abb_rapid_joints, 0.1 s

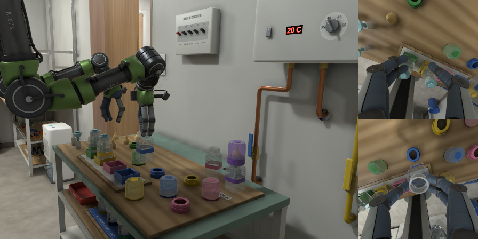R joints 8 0 112 41 -103 108, 465 -206 188, 0 -1 -100, -23 -97 1, 33, tips 0 -26 145, 12 24 147, -12 25 146. L joints -10 0 111 34 -88 127, 474 85 181, 0 -1 -100, 35 -94 1, 41, tips 0 29 146, 12 -28 147, -12 -28 147. Torso joints 689. Base. Camera 11 -1039 400, 57 80 -18, 81 -58 2
T_ROB_R: MoveAbsJ [8.0,0.1,112.4,40.6,-103.4,108.4], vmax, fine, tool0;
T_ROB_R: g_MoveTo 33.2;
T_ROB_R: Set_thumb [0.0,-25.7,145.4];
T_ROB_R: Set_index [11.5,24.2,146.6];
T_ROB_R: Set_middle [-11.5,25.0,146.4];
T_ROB_L: MoveAbsJ [-10.4,0.4,110.7,34.0,-88.0,126.8], vmax, fine, tool0;
T_ROB_L: g_MoveTo 40.5;
T_ROB_L: Set_thumb [0.0,29.4,145.7];
T_ROB_L: Set_index [11.5,-28.4,146.7];
T_ROB_L: Set_middle [-11.5,-28.0,146.8];
Set_torso [689.4];
Set_base [0.0,0.0,0.0];

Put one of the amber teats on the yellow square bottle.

T_ROB_R: MoveAbsJ [8.5,-8.3,119.2,40.4,-103.0,107.2], vmax, fine, tool0;
T_ROB_R: g_MoveTo 18.6;
T_ROB_R: Set_thumb [0.0,-18.3,143.5];
T_ROB_R: Set_index [11.5,17.6,144.9];
T_ROB_R: Set_middle [-11.5,19.4,145.6];
T_ROB_L: MoveAbsJ [-1.9,6.1,102.1,36.9,-91.2,117.4], vmax, fine, tool0;
T_ROB_L: Set_thumb [0.0,29.6,145.7];
T_ROB_L: Set_index [11.5,-28.1,146.7];
T_ROB_L: Set_middle [-11.5,-27.3,146.8];
